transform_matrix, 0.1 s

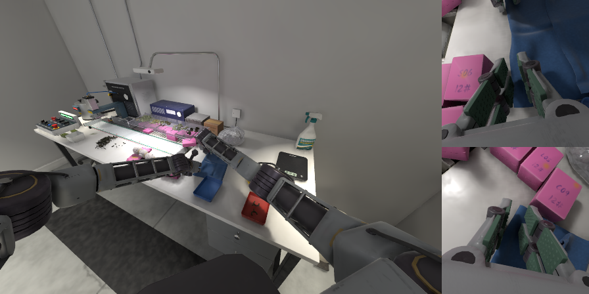R 874 -206 791, 58 -22 -78, -35 -94 0, 23. L 734 -101 792, 61 -39 -69, -53 -85 1, 18. Camera 100 -24 1353, 78 -27 -56, -33 -95 0
right matrix: 0.735 -0.353 0.579 0.874 -0.274 -0.936 -0.222 -0.206 0.620 0.004 -0.785 0.791; gripper: 0.023
left matrix: 0.588 -0.534 0.608 0.734 -0.364 -0.846 -0.390 -0.101 0.722 0.008 -0.692 0.792; gripper: 0.018

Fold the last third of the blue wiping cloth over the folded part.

right matrix: 0.736 -0.351 0.578 0.872 -0.273 -0.936 -0.221 -0.211 0.619 0.004 -0.785 0.788; gripper: 0.014
left matrix: 0.587 -0.534 0.608 0.732 -0.365 -0.846 -0.390 -0.104 0.722 0.007 -0.691 0.790; gripper: 0.011
